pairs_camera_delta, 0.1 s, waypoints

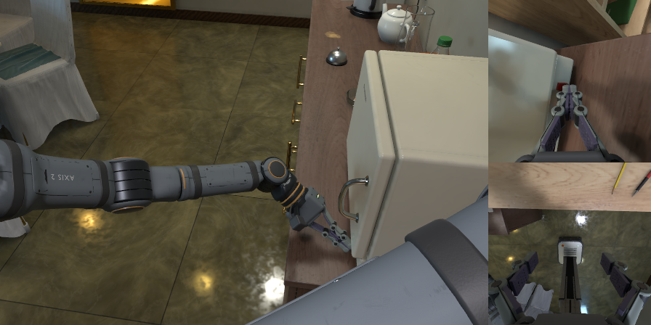R 130 205 306, -1 77 64, -16 63 -76, 106. L 226 180 957, 74 67 6, -63 66 41, 0. Camera 1631, 1 -77 -64

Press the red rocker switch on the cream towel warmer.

R: position x=+2 y=+2 z=-1 rotation rx=+0.1 ry=+0.0 rz=+0.0 | L: position x=-30 y=-15 z=-3 rotation rx=+0.2 ry=-0.1 rz=-0.8
